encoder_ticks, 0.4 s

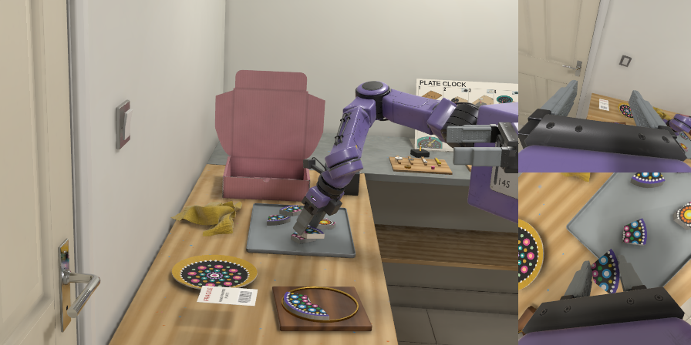R joints 129 81 35 128 26 106 86, 413 -418 83, 15 -45 -88, -95 -32 1, 48. L joints 142 78 58 130 59 20 46, 528 160 440, 78 -62 -7, -61 -78 12, 94. Torso joints 726. Camera 1474 1046 742, -51 -81 -28, -85 52 4
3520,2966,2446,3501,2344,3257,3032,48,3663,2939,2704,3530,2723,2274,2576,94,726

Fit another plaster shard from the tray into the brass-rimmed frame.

3460,2844,2497,3482,2429,3091,2991,38,3663,2939,2703,3530,2724,2273,2575,94,726
